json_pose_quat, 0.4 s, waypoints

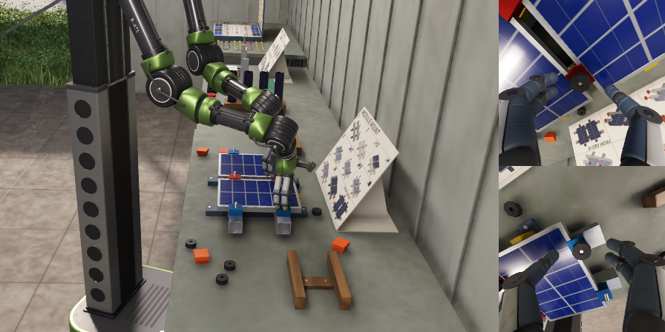R 588 -191 116, 4 0 -100, 0 -100 0, 69, tips 0 -43 146, 12 44 146, -12 42 147. L 514 12 111, 4 -2 -100, 42 91 0, 69, tips 0 43 145, 12 -43 146, -12 -43 146. Base. Camera 888 -1573 845, -26 87 -41, 95 31 5
{"right": {"position": [0.588, -0.191, 0.116], "rotation": [0.001, -1.000, -0.002, -0.020], "gripper": 0.069, "thumb": [0.000, -0.043, 0.146], "index": [0.012, 0.044, 0.146], "middle": [-0.012, 0.042, 0.147]}, "left": {"position": [0.514, 0.012, 0.111], "rotation": [0.020, 0.215, 0.976, -0.005], "gripper": 0.069, "thumb": [0.000, 0.043, 0.145], "index": [0.012, -0.043, 0.146], "middle": [-0.012, -0.043, 0.146]}, "base": [0.000, 0.000, 0.000]}

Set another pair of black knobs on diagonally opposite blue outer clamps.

{"right": {"position": [0.584, -0.219, 0.137], "rotation": [-0.054, -0.916, -0.376, -0.127], "gripper": 0.070, "thumb": [0.000, -0.044, 0.146], "middle": [-0.012, 0.043, 0.147]}, "left": {"position": [0.529, 0.020, 0.130], "rotation": [0.099, -0.216, 0.968, -0.076], "thumb": [0.000, 0.044, 0.145]}}
